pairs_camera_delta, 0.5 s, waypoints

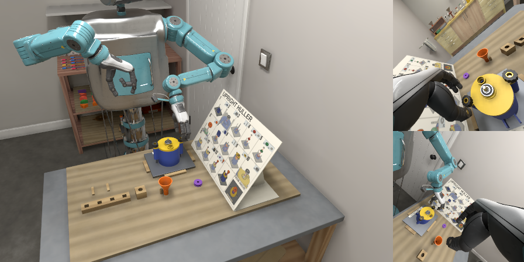R -243 -133 974, -1 83 55, 92 -20 32, 25, tips 15 19 124, 15 75 125, 6 43 74. L -70 12 1283, -2 83 55, -53 -48 70, 50, tips 15 -15 124, 24 -79 125, 7 -79 125. Base. Camera 881, 1 -83 -55

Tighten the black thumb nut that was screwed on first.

R: position x=+0 y=+0 z=+0 thumb thumb_x=+0 thumb_y=+0 thumb_z=+0 index index_x=+0 index_y=+0 index_z=+0 middle middle_x=+0 middle_y=+0 middle_z=+0 | L: position x=+0 y=+15 z=+8 rotation rx=+0.1 ry=+0.1 rz=+0.0 grip=-11 thumb thumb_x=+0 thumb_y=-6 thumb_z=+0 index index_x=+0 index_y=+5 index_z=+0 middle middle_x=+0 middle_y=+5 middle_z=+0 | base forward=+0 left=+0 turn_left=+0.0
